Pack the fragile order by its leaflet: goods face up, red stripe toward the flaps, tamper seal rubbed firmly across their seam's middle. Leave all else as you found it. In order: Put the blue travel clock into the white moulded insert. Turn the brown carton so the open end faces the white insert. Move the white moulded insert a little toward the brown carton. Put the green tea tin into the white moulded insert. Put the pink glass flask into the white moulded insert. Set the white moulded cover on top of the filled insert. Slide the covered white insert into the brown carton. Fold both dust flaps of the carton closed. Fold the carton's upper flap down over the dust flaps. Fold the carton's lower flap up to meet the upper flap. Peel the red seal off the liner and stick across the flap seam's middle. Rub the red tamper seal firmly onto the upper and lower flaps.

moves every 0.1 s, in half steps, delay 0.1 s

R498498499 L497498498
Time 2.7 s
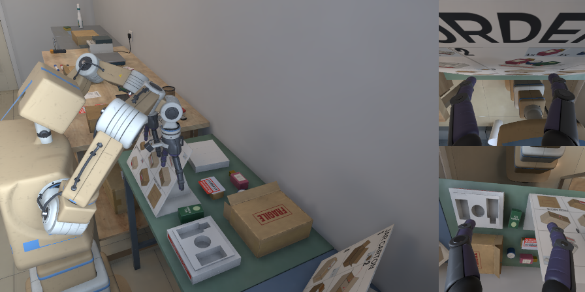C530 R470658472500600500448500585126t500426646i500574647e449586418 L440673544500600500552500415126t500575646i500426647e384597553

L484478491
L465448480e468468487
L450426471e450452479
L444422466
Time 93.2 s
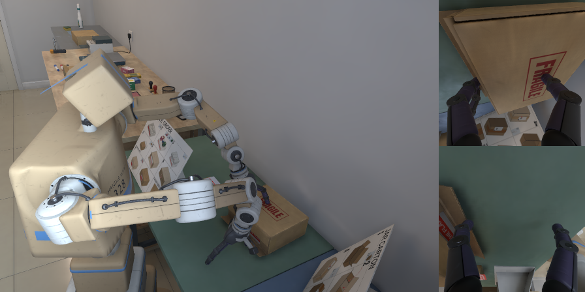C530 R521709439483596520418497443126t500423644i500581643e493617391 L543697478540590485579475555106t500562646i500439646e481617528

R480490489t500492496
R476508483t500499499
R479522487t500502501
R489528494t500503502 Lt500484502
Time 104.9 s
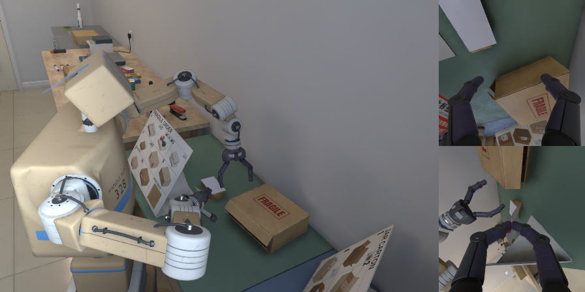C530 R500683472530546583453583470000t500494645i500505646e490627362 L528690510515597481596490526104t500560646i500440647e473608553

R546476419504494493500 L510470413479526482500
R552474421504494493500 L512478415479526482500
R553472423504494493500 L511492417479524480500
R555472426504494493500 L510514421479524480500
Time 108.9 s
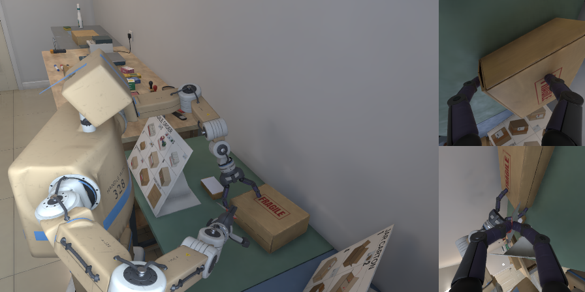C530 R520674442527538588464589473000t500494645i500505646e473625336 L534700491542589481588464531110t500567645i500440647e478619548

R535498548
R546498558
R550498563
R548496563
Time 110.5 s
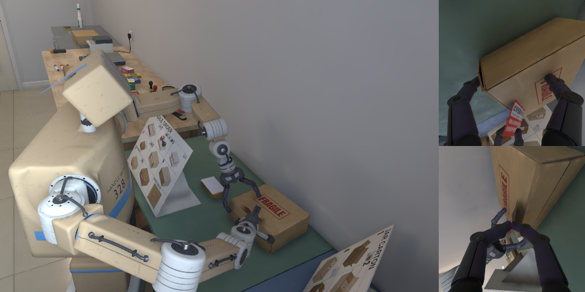C530 R540689459527538588464589472000t500494645i500505646e488635358 L534700491542589481588464531110t500567645i500440647e478619548

R479542489
R489544496
R499544504
R504542508
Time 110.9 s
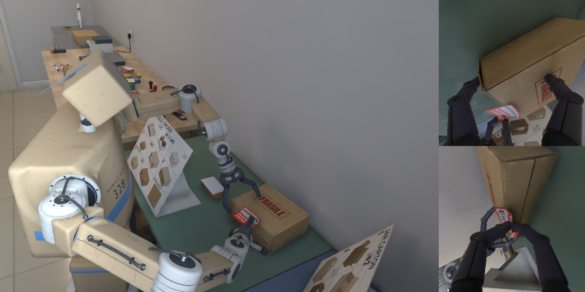C530 R536697456527538588464589473000t500494645i500505646e487640356 L534700491542589481588464531111t500567645i500440647e478619548

R509536510
R511528510
R511520510
R509514511 L498516506498498512500
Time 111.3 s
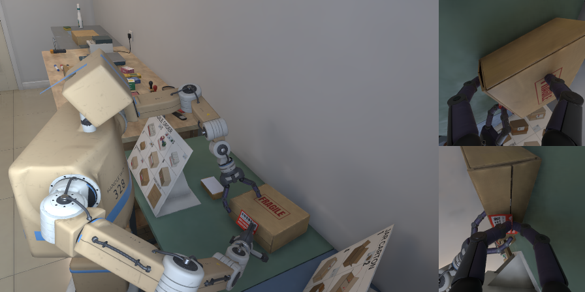C530 R538705457527538588464589473000t500494645i500505646e488646360 L534700491542589481588464531111t500567645i500440647e478619548

R509506510 L500512500492488516500t500494502
R508500509 L504508495485476525500t500495502i500499500
R504500506 L507502485476460532500t500496502i500498500
L510500482472448533500
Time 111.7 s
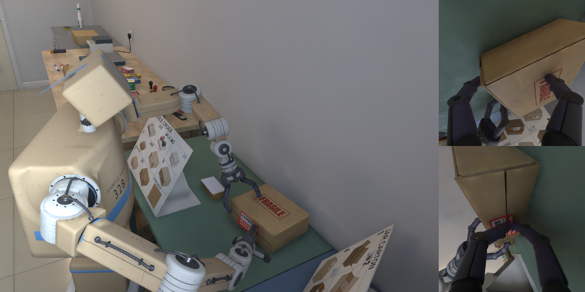C530 R540707459527538588464589473000t500494645i500505646e488648363 L535699490540590481587470539111t500568644i500440647e479619547

L513506481473442523500t500493502i500498500
L511514485478440508500t500491503
L511524487485440495500t500490503
L510526489487444487500t500488503
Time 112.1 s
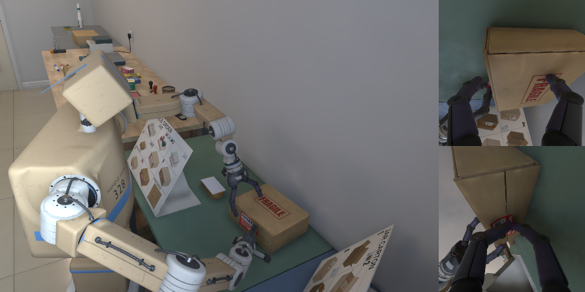C530 R541707459527538588464589473000t500494645i500505646e488648363 L538697484540590481568485572115t500570644i500438647e480621541

L503526492490462492500t500487503
Lt500485503
Lt500483504
Lt500481504
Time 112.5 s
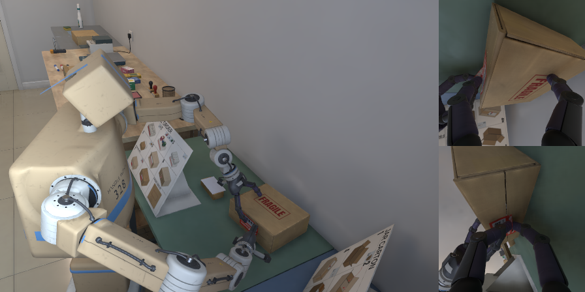C530 R541707459527538588464589473000t500494644i500505646e488648363 L542697482553584490546480586117t500571644i500438647e482624536

L490520505495498509500t500480504
L485528508508508507500t500479504
L482534511520518503500t500478503
L482530509514514503500t500477503
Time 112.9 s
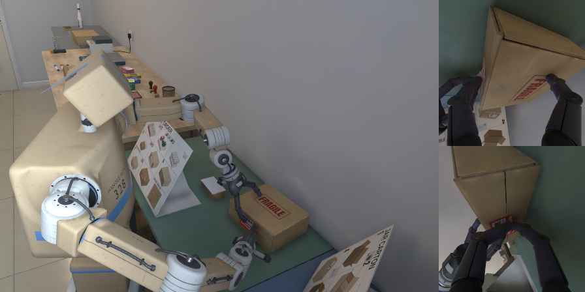C530 R541707459527538588464589473000t500494644i500505646e488648363 L541698483553584493549476584115t500569645i500438647e482623534

L488522504502504507500t500477503
Lt500476503
Lt500476503
L489518501t500481502i500505500
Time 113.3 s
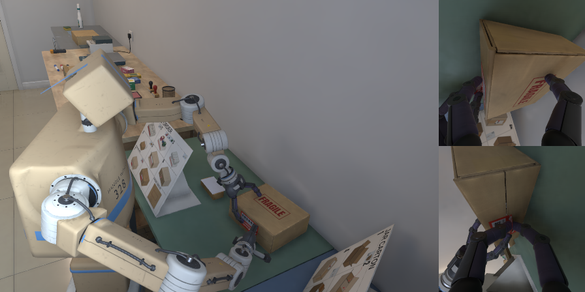C530 R541707459527538588464589473000t500494644i500505646e488648363 L540700484555584499553466578113t500568645i500438647e482623532

Lt500482501i500511500
Lt500484501i500511500
Li500499500
Li500497500
Lt500481503
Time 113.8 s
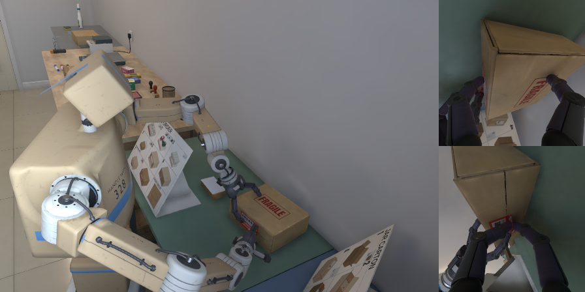C530 R540707459527538588464589473000t500494644i500505646e488648363 L540700484554584498554467577112t500569643i500441647e482623532

Lt500491504i500505501
Lt500487504i500512501
Lt500484504i500516501
Lt500484504i500511501
Lt500485504i500507501
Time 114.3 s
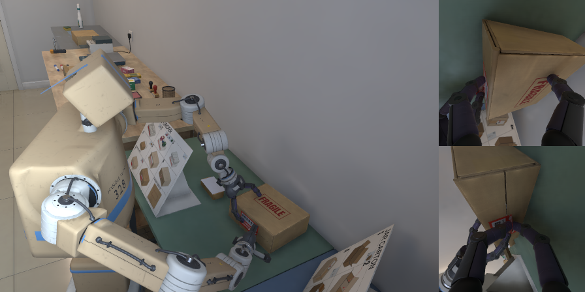C530 R541707459527538588464589473000t500494645i500505646e488648363 L540700483554584498554467577110t500571644i500445647e482623532

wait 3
R499494502495500509500t500507497i500488494
R499492502489500515500t500501500i500499500
R499488502486500516500t500498500i500502500
R499488502487500514500t500496500i500503500
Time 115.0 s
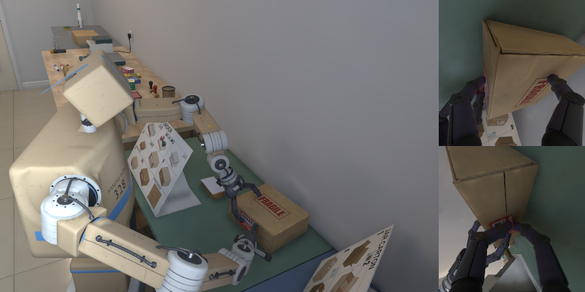C530 R541707459524544586458585468000t500494645i500506647e489645364 L540700483554584498554467577110t500571644i500445647e482623532

R501490504492500510500
R501492504496500505500
Ri500500499
Rt500495502
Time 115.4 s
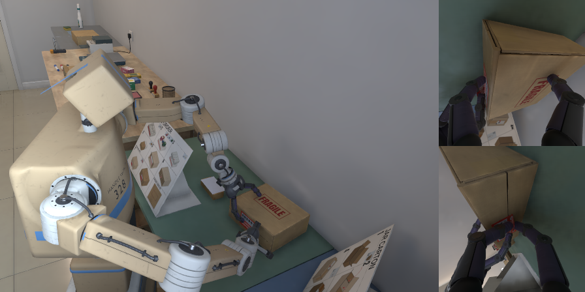C530 R541706459522550584453581465000t500494643i500509647e490641366 L540700483554584498554467577110t500571644i500445647e482623532

Rt500494502
Rt500493503
R501496504i500498498
R504496506t500492503
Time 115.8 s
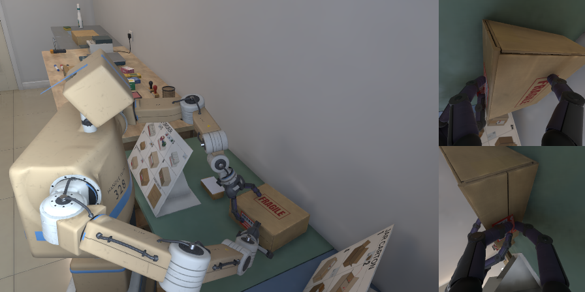C530 R541706459522550584453581465000t500494643i500510646e490641366 L540700483554584498554467577110t500571644i500445647e482623532

R506496508
Rt500491504
R503496505t500490504i500498499
Rt500489504 Li500506500
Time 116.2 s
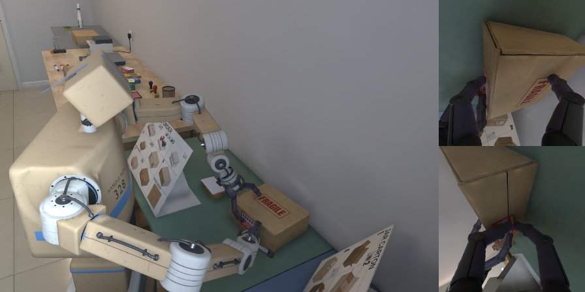C530 R542706460521550584453581464000t500494643i500509646e491641367 L540700484554584498554468578110t500572644i500446648e482623532

Rt500488504
Rt500488505i500498499
R501494504500500500500t500484505i500502500 Li500506500
R501494504497500503500t500482505i500504500 Lt500483503
